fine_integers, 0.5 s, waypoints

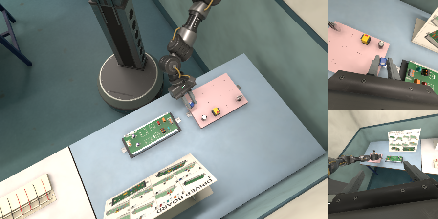R 333 48 613, 28 78 -56, 92 -39 -9, 110. L 402 580 96, 38 54 -75, 81 -58 -1, 23. Camera 787 626 1037, -33 -16 -93, -26 96 -7
33332,4777,61280,-19966,-12522,-9797,11000,40164,58003,9612,-23677,-12162,-8987,2274

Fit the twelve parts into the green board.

33333,4755,61269,-19978,-12510,-9799,11000,44510,52924,9658,-27698,-5168,-10655,0
